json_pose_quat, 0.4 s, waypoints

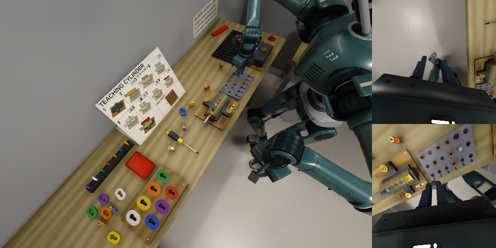R 370 -73 167, -1 0 -100, -71 -71 1, 12. L 351 421 216, 0 0 -100, 50 -86 0, 36. Base. Camera 556 572 823, 9 -46 -88, -100 -7 -7
{"right": {"position": [0.370, -0.073, 0.167], "rotation": [0.002, 0.924, -0.383, -0.002], "gripper": 0.012}, "left": {"position": [0.351, 0.421, 0.216], "rotation": [0.002, -0.965, -0.261, 0.001], "gripper": 0.036}, "base": [0.000, 0.000, 0.000]}

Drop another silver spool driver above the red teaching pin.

{"right": {"position": [0.439, 0.009, 0.167], "rotation": [0.003, 0.921, -0.389, 0.002], "gripper": 0.000}, "left": {"position": [0.351, 0.420, 0.216], "rotation": [0.002, -0.967, -0.257, 0.001]}, "base": [0.000, -0.001, 0.001]}
